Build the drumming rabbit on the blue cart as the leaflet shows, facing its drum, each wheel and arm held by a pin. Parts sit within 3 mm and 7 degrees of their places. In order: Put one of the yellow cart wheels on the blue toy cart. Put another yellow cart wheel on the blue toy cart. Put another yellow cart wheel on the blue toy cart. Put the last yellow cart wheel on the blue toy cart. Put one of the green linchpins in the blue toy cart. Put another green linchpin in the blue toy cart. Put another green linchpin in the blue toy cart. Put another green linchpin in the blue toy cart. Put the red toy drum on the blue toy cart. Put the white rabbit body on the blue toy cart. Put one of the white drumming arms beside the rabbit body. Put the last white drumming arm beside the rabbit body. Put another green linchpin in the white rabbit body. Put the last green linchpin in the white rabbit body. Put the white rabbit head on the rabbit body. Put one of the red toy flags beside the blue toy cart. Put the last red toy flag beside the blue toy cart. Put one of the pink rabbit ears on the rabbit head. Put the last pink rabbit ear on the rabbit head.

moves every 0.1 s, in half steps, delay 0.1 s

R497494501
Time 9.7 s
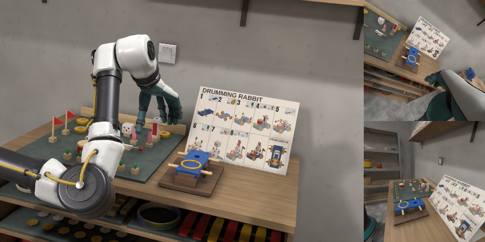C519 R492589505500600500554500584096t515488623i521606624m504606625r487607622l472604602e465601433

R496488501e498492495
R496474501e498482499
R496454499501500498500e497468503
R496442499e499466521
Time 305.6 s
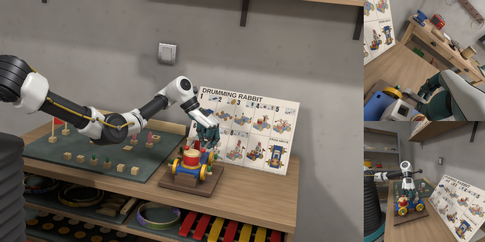C519 R536636599506600498594494465007t515534624i524556625m506557625r490543556l478542551e454614554

R475498504504500499500
R485498501505500498500
R492496499
Rt501517494
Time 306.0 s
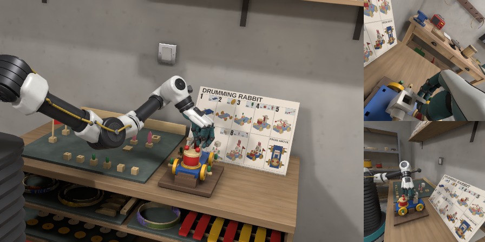C519 R532637600507600501593494465007t515534624i524556625m506557625r490543556l478542551e453617552

hold
hold
Rt501509497i499495498m500496498
Rt501500500i500501500m500499500
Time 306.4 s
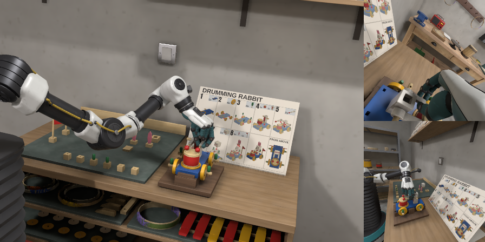C519 R532637600507600501593494465007t515534624i524556625m506557625r490543556l478542551e453617552

Rt500498500i500502500m500502500
Rt500496500i500504500m500504500
Rt500495500i500508500m500507500r500499502l500499501
Rr500498504l500500503
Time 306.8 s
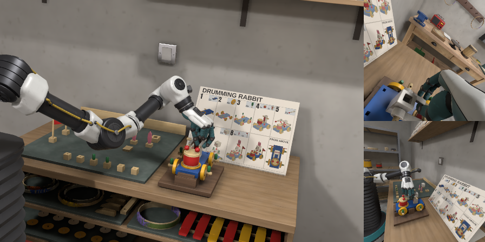C519 R532637600507600501593494465015t515530624i524560625m506561625r490543556l478542551e453617552

Rt500499500i500504500r500499503l500499504
Rr500499506l501497504
Ri499500500l501498505
Rr500499505
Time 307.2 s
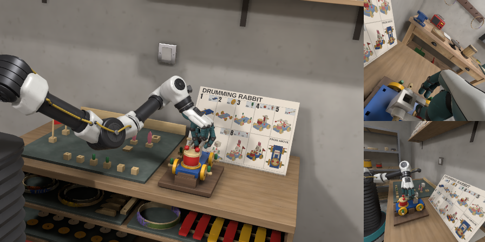C519 R532637600507600501593494465021t515529624i524564625m506564625r490541563l478539557e453617552

Rr500500502
Rr500500502l500500502
hold
R496492499
R496476499
R492458499502496501500
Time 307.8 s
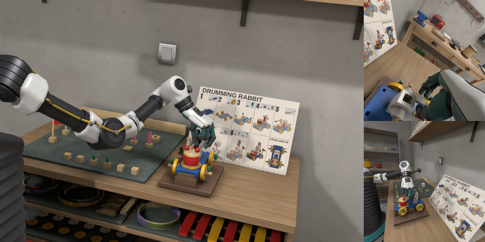C519 R532636600507600501593494465021t515529624i523565626m506564625r490540566l478539560e453616552

R475448498500486500500
R458452498500478500500
R454466498500476500500
R464478500500482500500
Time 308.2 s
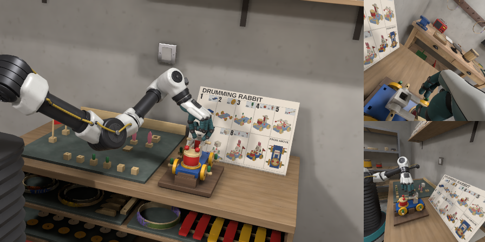C519 R527628600507600502596494474020t515529624i523565626m506564625r490540566l478539560e454618549

R478490501500490500500
R489496500500496500500
hold
hold
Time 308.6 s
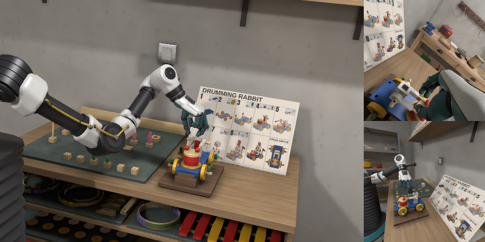C519 R524627600507600502598494481020t515529624i523565626m506564625r490540566l478539560e454620547

hold
Rt500499500i500502500
Rt499491502i499512502m499492494
Rt499476502i497527502m499481477
Rt500467500i496534499m500480461
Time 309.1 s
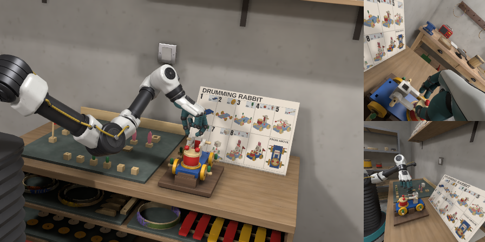C519 R524627600507600502598494481031t514520626i523577628m505555617r490540566l478539560e454620547

Rt501469497i493528496m501489459
Rt501480496m501497476
Rm501499490
Rt500496499m500500495
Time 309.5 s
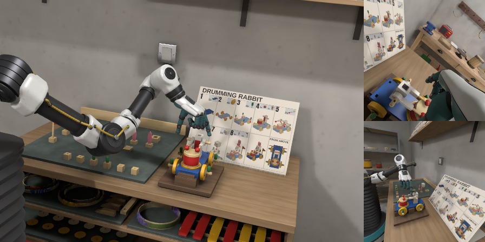C519 R524627600507600502598494481070t515489623i516605624m506543578r490540566l478539560e454620547

hold
Rt500502501i500498501m500501498
R485496499500492500500t500517502i499483502
R466496501500482500500
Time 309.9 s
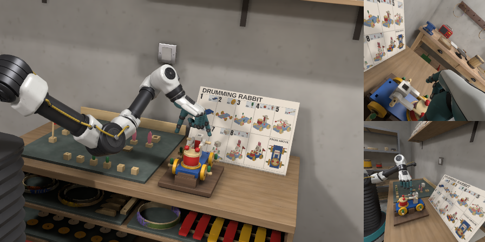C519 R523627600507600502598494482065t515492624i515600625m506543574r490540566l478539560e454620547

R445502499498472499500
R432508501498464499500t500508499i500492499
R425516501500458500500t500509499i500491499
R423524502500456500500t500511500i500490500
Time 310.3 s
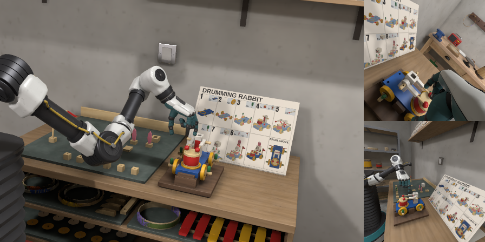C519 R511629601507600503600493505040t515508624i515583625m506543574r490540566l478539560e452626538

R423530502499458502500t500512500i500488500
R423532502499458502500t500510500i500488500
R423532502500458500500t500509500i500488500
R421534501500458500500t500509500i500495500
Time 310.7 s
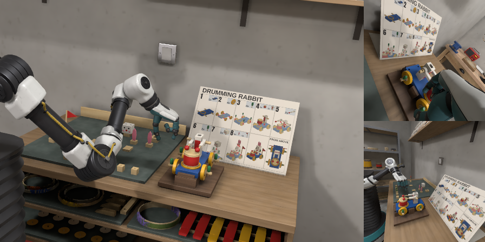C519 R497635601506600504594493533020t515521624i515569625m506543574r490540566l478539560e449633526

R423534502499458502500t500502500
R423534502499456502500t501508498i502489497m500500499r500500499l501500499
R423534502500458500500t500504500i500497500m499500500r500499500l501500500
R422534504500458500500t500509498i501492498m500500499r500500499l501500499
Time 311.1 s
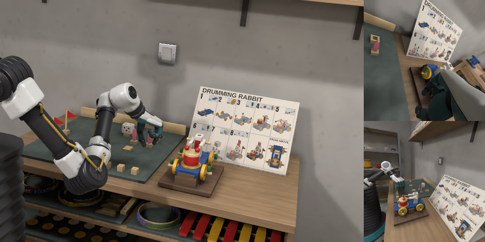C519 R482643601505600505581493558008t516529624i516561624m506543574r490540565l479539559e444637517

R420534503498458499500t501516495i502486495m500500497r500500497l500500497
R422534504498458499500t499499501i499503501m500500501r500500501l500500501
R425534503499458502500m500500501l500500501
R425532503499458502500t499490503m500500502r500500502
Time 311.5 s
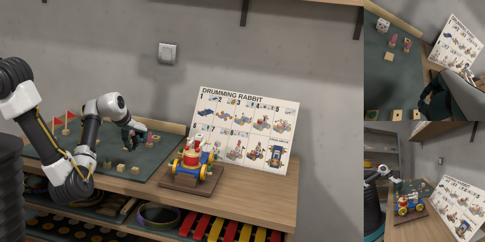C519 R467650602503600505561494579004t515533624i516561625m506543574r490540566l479539559e435643512

R425524503500458500500
R422518504500458500500
R430512505500462500500
R441504504500468500500
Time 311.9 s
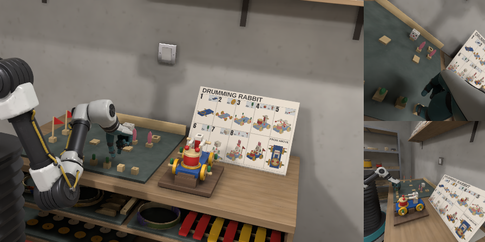C519 R453654603502600506537494593010t515529624i515564626m506544574r490540566l479539560e426647510

R461500501499480502500
R481498500499490502500
hold
hold
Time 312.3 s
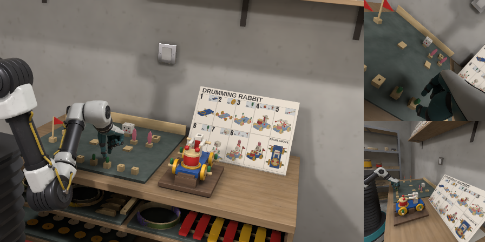C519 R448655603501600506528494596010t515528624i515564626m506544574r490540566l479539560e424648511

hold
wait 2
R497498503
R499498504
hold
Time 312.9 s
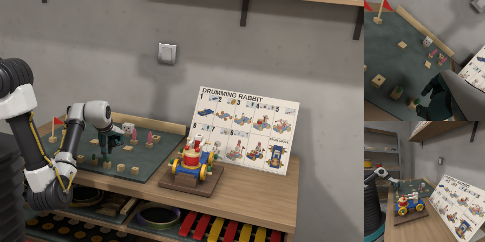C519 R448655603501600506528494596010t515528624i515564626m506544574r490540566l479539560e423648511

hold
hold
R497510501499500497500
R497522501
R497528501
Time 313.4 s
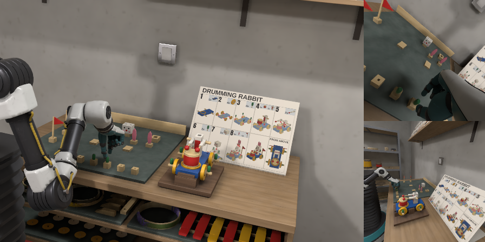C519 R448656603501600505528495596010t515528624i515564626m506544574r490540566l479539560e421649511

R500524500
R500516500
hold
R497498501
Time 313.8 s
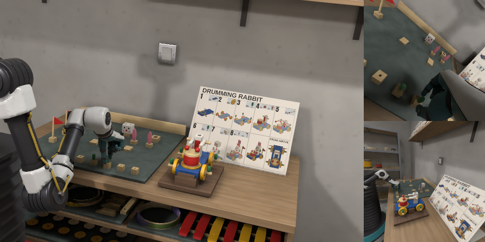C519 R449661603502600505528495596010t515528624i515564626m506544574r490540566l479539560e420649510

hold
hold
Rt500505500i501494500
hold
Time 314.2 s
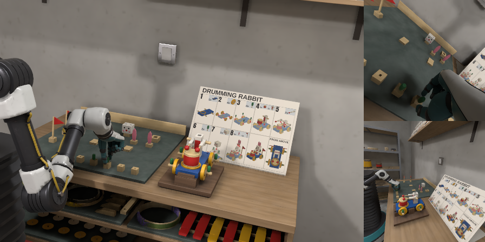C519 R448661603502600505528495596009t515529624i515563626m506544574r490540566l479539560e420649510

Rt500505500i501494500
Rt500504500i500494500
Rt500504500i500494500
Rt500501500i500497499
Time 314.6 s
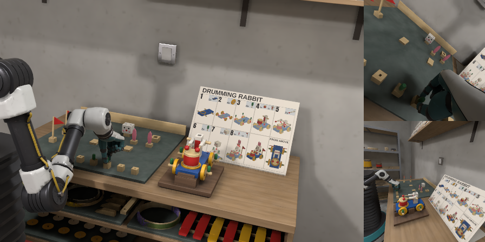C519 R448661603502600505528495596002t515534625i516558627m506543574r490540566l479539560e420649510

Rt500502499m500500499r500500499l500500499
Rm500500498r500500498l500500498
hold
Rm500500498
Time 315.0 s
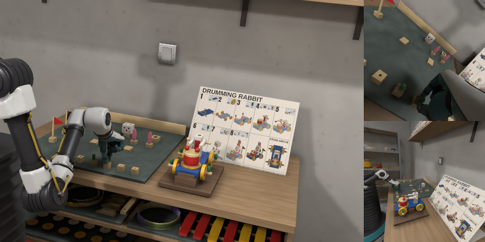C519 R448661603502600505528495596002t515533624i516557626m506544573r490540564l478539558e420649510

hold
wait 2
R497482501
R497466501
R498454499
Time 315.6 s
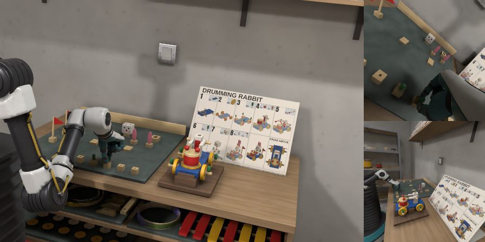C519 R448659603502600505528495596002t515533624i516558626m506544572r490540564l478539558e421649511

R496456499
R496458499
R497462501
R498476499
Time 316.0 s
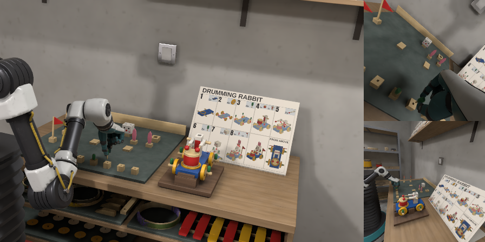C519 R448651603502600505528495596002t515533624i516558626m506544572r490540564l478539558e425648514

R498488499
hold
hold
R523488506497500501500
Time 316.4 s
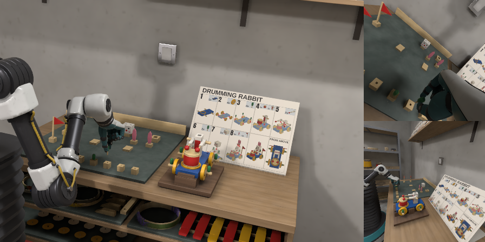C519 R448649603502600505528495596002t515533624i516558626m506544572r490540564l478539558e426648514

R554478511
R584468513496500501500
R599466514495500502500
R604460518495502502500
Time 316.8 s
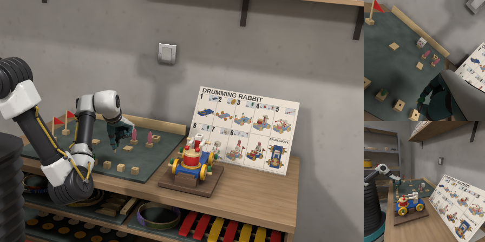C519 R460645605501600502528497596002t515533624i516557626m506544572r490540564l478539558e448635511

R604460518495502502500
R602460517
R607460517496500501500
R607460517496502501500
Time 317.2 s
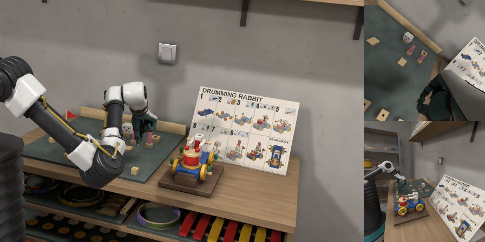C519 R481638608499600499529501596002t515533624i516557626m506544572r490540564l478539558e462621514

R606460519496502501500
R604460518496502501500
R605460516496500501500
R605460516496500501500
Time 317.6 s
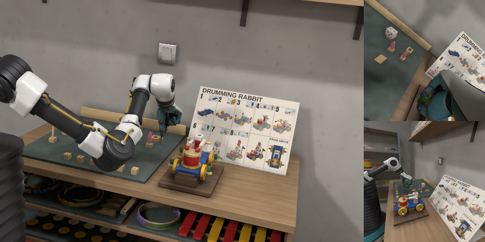C519 R503631611498600495530505595002t515533624i516557626m506544572r490540564l478539558e464615528

R599464514496500499500
R576484512496502499500
R550502507
R522510504
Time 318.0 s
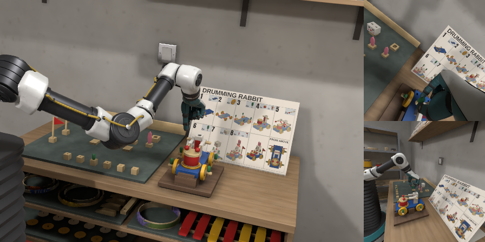C519 R521627614496600493530508595002t515533624i516557626m506544572r490540564l478539558e464607543

R507502498499500497500
hold
hold
hold
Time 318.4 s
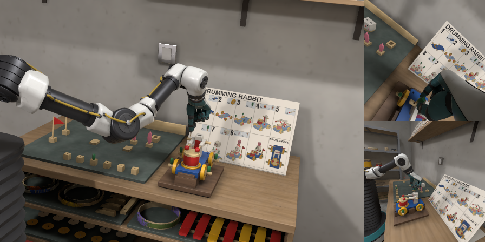C519 R523628614497600492530508595002t515533624i516557626m506544572r490540564l478539558e464606544

hold
hold
R494496498
hold
hold
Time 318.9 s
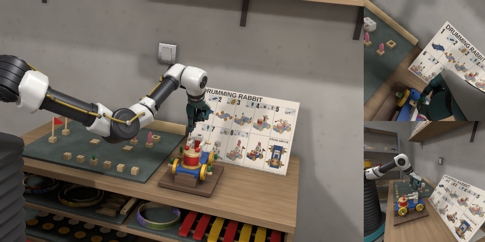C519 R523628614497600492530508595002t515533624i516557626m506544572r490540564l478539558e464607544

R497494497
hold
hold
R495498496501500498500
R493502495501500496500
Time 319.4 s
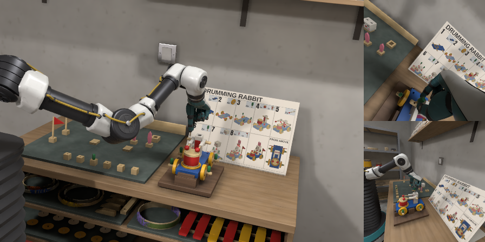C519 R523628614497600492530508595002t515533624i516557626m506544572r490540564l478539558e464607543

R495504496
R499504497
R501504498
R498504499
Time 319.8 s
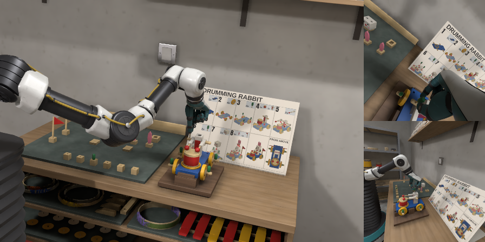C519 R522629614499600493530507595002t515533624i516557626m506544572r490540564l478539558e464608542

hold
R496498499
hold
hold
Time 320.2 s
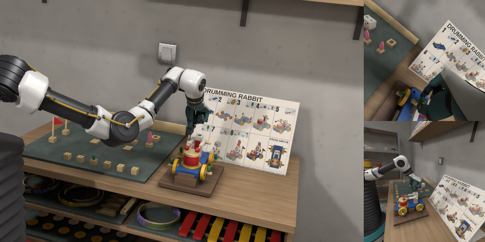C519 R523630614499600493530507595002t515533624i516557626m506544572r490540564l478539558e464608542

R496502499
R496510499501500498500
R496516499
R495514496499502497500
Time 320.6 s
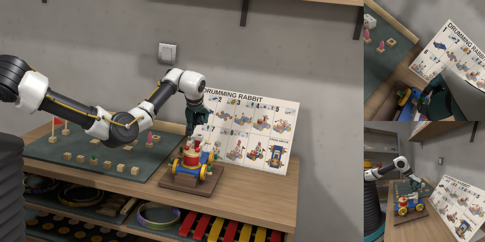C519 R522633614499600493530507595002t515533624i516557626m506544572r490540564l478539558e464609541

R497508497
R496500499
hold
R496496499
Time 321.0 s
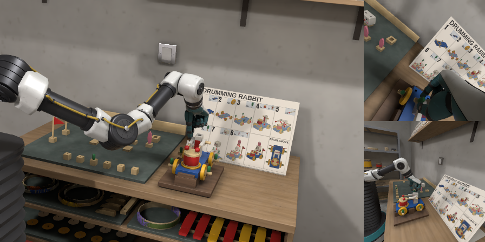C519 R522634614500600492531508595002t515533624i516557626m506544572r490540564l478539558e463610541

hold
Rt500501500i500499500
Rt500499500i500500501
Rt500498500i500502500
